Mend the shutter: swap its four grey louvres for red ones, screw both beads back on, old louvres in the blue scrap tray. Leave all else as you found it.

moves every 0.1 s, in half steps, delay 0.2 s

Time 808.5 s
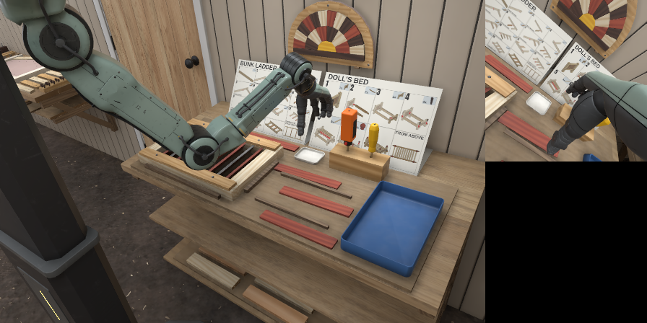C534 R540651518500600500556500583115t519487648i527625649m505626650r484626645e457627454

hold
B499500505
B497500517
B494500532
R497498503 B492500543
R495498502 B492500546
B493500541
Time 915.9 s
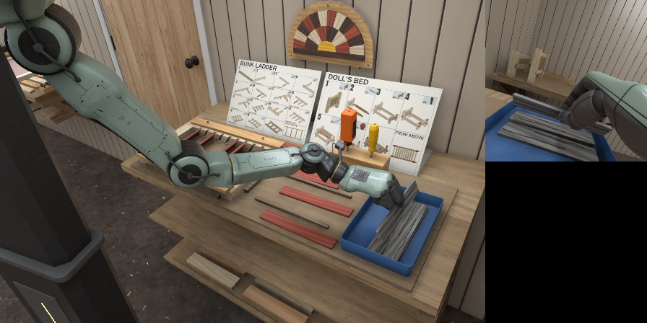C534 R587679440558581491560451437000t520545648i522566650m508554576r486552567e451629440

R503524499
R504548500
R504556500
R502550501
R495536502
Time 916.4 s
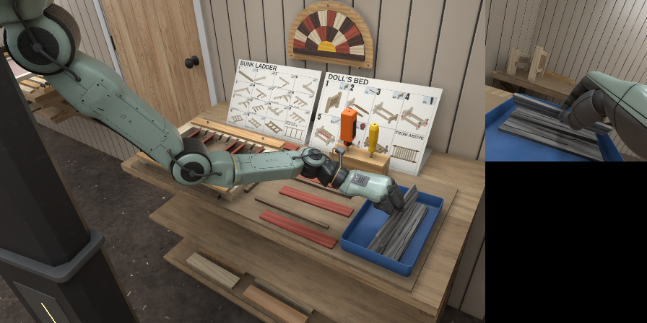C534 R587684440558581491559451437000t520545648i522566650m508554576r486552567e454628440

R491522507
R488516508
R490512509t503508497i501492497
R493508506498500499500t501503499i500497499
Rt500499500i500501500
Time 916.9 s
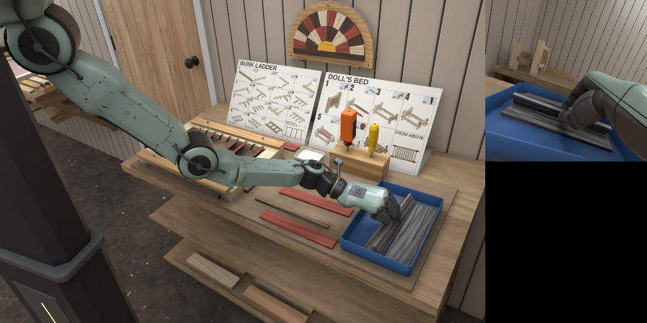C534 R586693441558581491559450436000t520545648i522566650m508554576r486552567e458625442

hold
Ri500501500
Rt500499500i500501500
Rt500497500i499503500
Rt500492500i499508500m500499503r500498504
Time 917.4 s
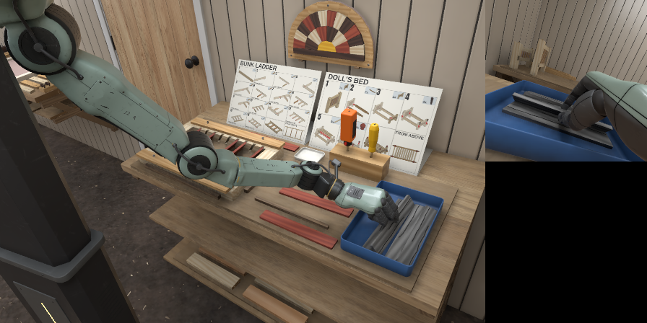C534 R585694442559581491559450437000t520543648i522568650m508554576r486552567e457625442

Rt500492500i499509500m500497505r500497507
Ri499506500m500499509r500497508
Rm500501506r500499507
Rm500500504r500500505
Rt499498501m500500503
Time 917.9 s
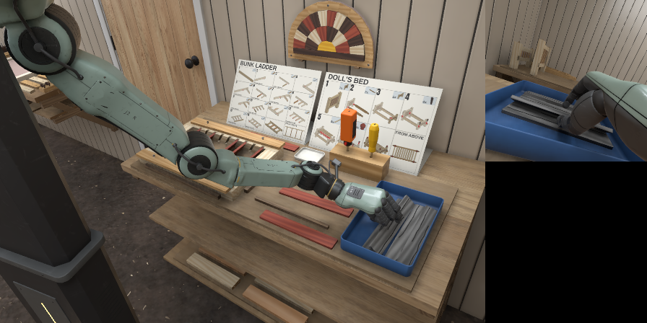C534 R585694441559581491559450437010t520535648i521577650m508551582r487549574e457625442

Rr500500502
Rm500500503
hold
Rm500500502
R499498502t499498500
R493480506
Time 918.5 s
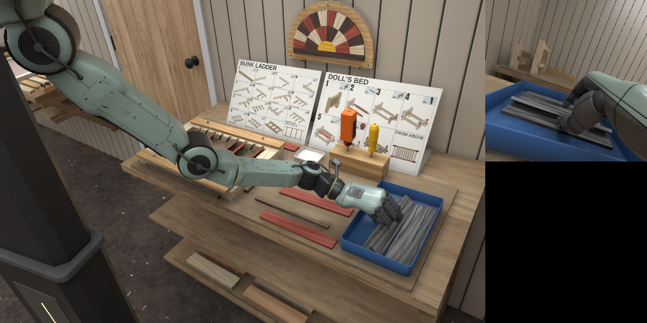C534 R585694442559581491559450437011t520535649i521578650m508552588r487549579e457625442

R487458510t499498500
R478444516t500501500
R473438521
R473440521
R476448520
